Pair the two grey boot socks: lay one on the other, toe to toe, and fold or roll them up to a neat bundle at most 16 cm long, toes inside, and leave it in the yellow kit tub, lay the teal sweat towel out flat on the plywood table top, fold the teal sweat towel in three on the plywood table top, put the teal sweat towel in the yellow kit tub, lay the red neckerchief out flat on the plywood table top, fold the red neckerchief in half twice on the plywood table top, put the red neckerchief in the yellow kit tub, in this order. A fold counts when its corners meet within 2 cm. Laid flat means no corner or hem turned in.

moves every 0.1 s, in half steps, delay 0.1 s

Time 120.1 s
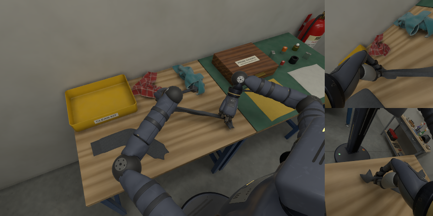C554 R582705378500600498459498409000t516536626i523549625m508550627r490543556l478542551e658664368 L504685390500600502536502407000t514463625i523452625m505459623r490457556l478458551e469651298

R502498492 L508504492
R502498492 L508502492
R504500493 L508502494
R504500493 L508504494
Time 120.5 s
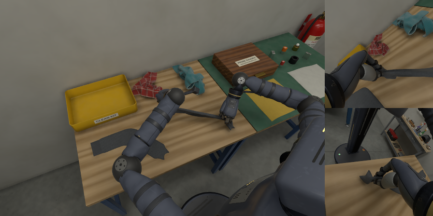C554 R583705376500600498459498409000t516536626i523549625m508550627r490543556l478542551e659663368 L506686389500600502536502407000t514463625i523452625m505459623r490457556l478458551e469651298

R504500493 L510504492
R502502492 L510504492
R502502492 L508504494
R504502493 L508504494
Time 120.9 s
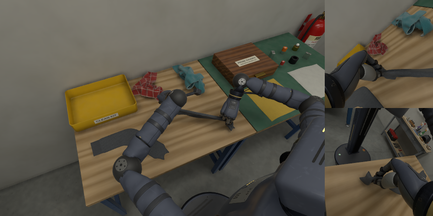C554 R583706375500600498459498409000t516536626i523549625m508550627r490543556l478542551e660663367 L508687387500600502536502407000t514463625i523452625m505459623r490457556l478458551e470652298

R504502493 L508502492
R504502493 L510502492
R504502493 L508504494
R504502493 L508504494
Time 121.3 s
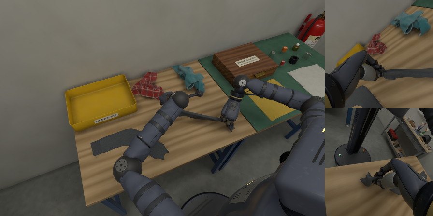C554 R584706374500600498459498409000t516536626i523549625m508550627r490543556l478542551e662663367 L510687386500600502536502407000t514463625i523452625m505459623r490457556l478458551e470653298

R504502493 L508504492
R504504493 L510502492
R502504492 L510502494
R502504492 L510502494
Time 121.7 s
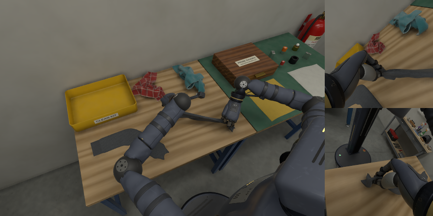C554 R585707372500600498459498409000t516536626i523549625m508550627r490543556l478542551e663662366 L511688385500600502536502407000t514463625i523452625m505459623r490457556l478458551e470654298

R504504493 L508504494
R504504493 L508504492
R504504493 L508502492
R504506493 L508502492
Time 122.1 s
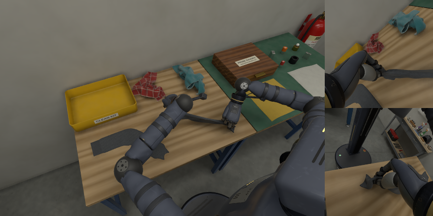C554 R586708371500600498459498409000t516536626i523549625m508550627r490543556l478542551e664662365 L513689383500600502536502407000t514463625i523452625m505459623r490457556l478458551e470655298

R504506491 L508502492
R504506491 L508504492
R504506493 L508504494
R504506493 L508504494
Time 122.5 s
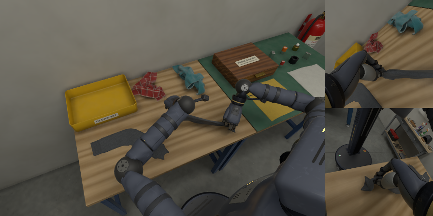C554 R587710369500600498459498409000t516536626i523549625m508549627r490543556l478542551e665662364 L515690382500600502536502407000t514463625i523452625m505459623r490457556l478458551e470655298

R504506491 L510502492
R504506491 L510502492
R504504491 L508502492
R505504489 L506504491
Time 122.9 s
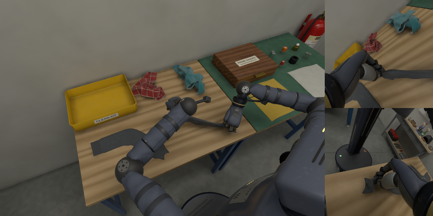C554 R587711368500600498459498409000t516536626i523550625m508549627r490543556l478542551e666661364 L517691381500600502536502407000t514463625i523452625m505458623r490457556l478458551e471656298

R505504489 L506504491
R505504489 L508502492
R505504487 L509500490
R506502485 L509502490
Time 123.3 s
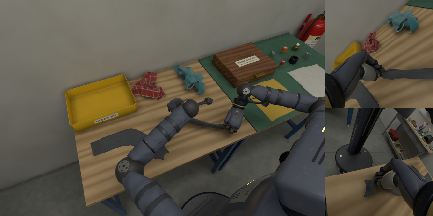C554 R588712366500600498459498409000t515536626i523550625m508549627r490543556l478542551e668660363 L519691379500600502536502407000t514463625i523452625m505458623r490457556l478458551e471657298

R506500485 L506502491e498496500
R504500483 L506502491m500504497
R506500483 L506500491
R507500481 L507500489
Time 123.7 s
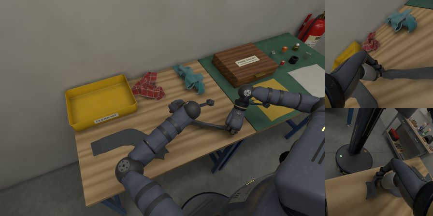C554 R589713364500600499459499409000t514535626i523549625m508549627r490543556l478542551e669659362 L520692378500600502536502407000t514463625i523452625m505458622r490457556l478458551e471657298

R507498479 L507500489
R507498479 L506502491
R505498479 L506502491
R506498477 L507500489
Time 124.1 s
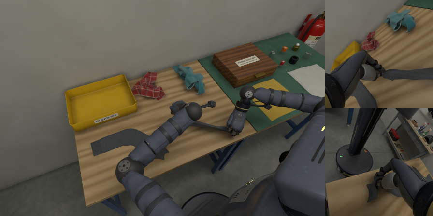C554 R591713363500600499459499409000t512533626i522547624m508548626r490543556l478542551e671658361 L522693376500600502536502407000t514462625i523451625m504458622r490457556l478458551e471657298

R508498475 L507500487
R508498475 L505500487
R499496496500500500500 L499496496
R496496499498500500500
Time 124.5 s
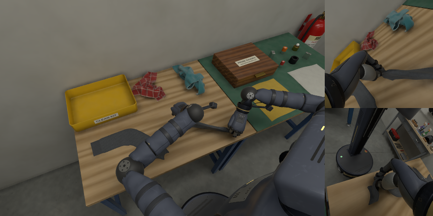C554 R592713361500600500459499409000t510530626i521544623m507546626r490543556l478542551e672657361 L523693375500600502536502407000t514462625i523451625m504458622r490457556l478458551e471658298

hold
hold
hold
R500498492 L500500498
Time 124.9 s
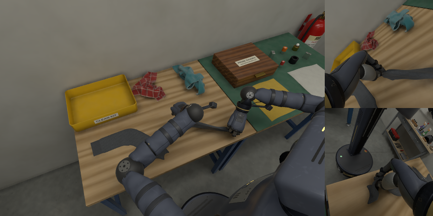C554 R591713362500600499459499409000t510531626i521544623m508546626r490543556l478542551e671658361 L522693375500600502536502407000t514462625i523451625m504458622r490457556l478458551e471657298

hold
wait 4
R500498492
R499496496 L498496500
R498494500 L495496503
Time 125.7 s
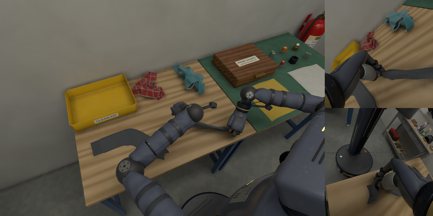C554 R591713363500600499459499409000t510531626i521544623m508546626r490543556l478542551e671658361 L522693375500600502536502407000t514462625i523451625m504458622r490457556l478458551e471658298

R498494501498498500500 L495496505
R497494503 L495496503
R497494505498500500500 L495496503
R496492507 L493496504
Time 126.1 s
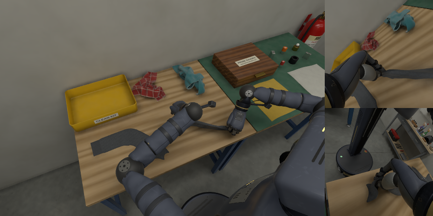C554 R590712364500600498459499409000t511532626i521544623m508547626r490543556l478542551e670659362 L521692377500600502536502407000t514462625i523451625m504458622r490457556l478458551e471657298

R496492507 L493496504
R496494507 L495496505
R498494508 L495496505
R498494510 L495496505
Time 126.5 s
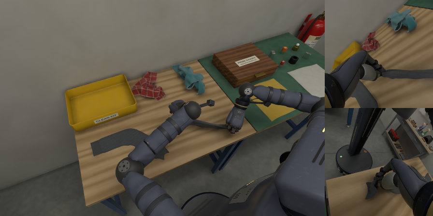C554 R590711366500600498459498409000t511533626i521544623m508548626r490543556l478542551e668660363 L520692378500600502536502407000t514462625i523451625m504458622r490457556l478458551e471657298

R498494510 L495496505
R496494509 L494496507
R496494509 L494498507
R498496510 L494498507
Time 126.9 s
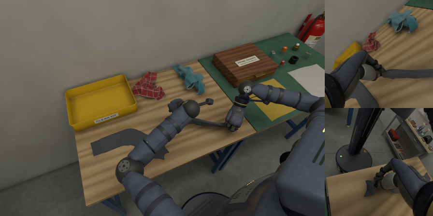C554 R589710368500600498459498409000t511533626i521544623m508548626r490543556l478542551e667660363 L519691379500600502536502407000t514462625i523451625m504458622r490457556l478458551e471656298

R498496510 L494496507
R497494512 L494496507
R497494512 L494496507
R498494510 L494496507
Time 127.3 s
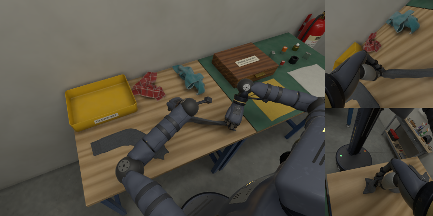C554 R588709370500600498459498409000t511533626i521544623m508548626r490543556l478542551e666661364 L518691381500600502536502407000t514462625i523451625m504458622r490457556l478458551e471656298

R496494507 L496496507
R496494509 L497496505
R496494509 L495496505
R498494510 L494496507
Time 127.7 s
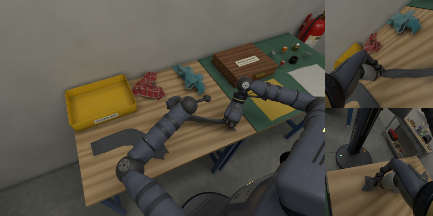C554 R587707372500600498459498409000t511533626i521544623m508548626r490543556l478542551e665661365 L517690382500600502536502407000t514462625i523451625m504458622r490457556l478458551e471655299

R498492508 L494496507
R499490506 L497494505
R497490505 L499494504
R497490503 L499494504
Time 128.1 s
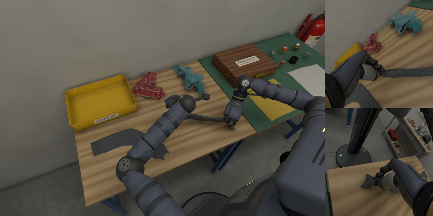C554 R587706374500600498459498409000t511533626i521544623m508548626r490543556l478542551e664662366 L516689383500600502536502407000t514462625i523451625m504458622r490457556l478458551e471655299

R499488504 L497494503
R499488504 L497494503
R497488503 L498494501
R498486501 L498494501
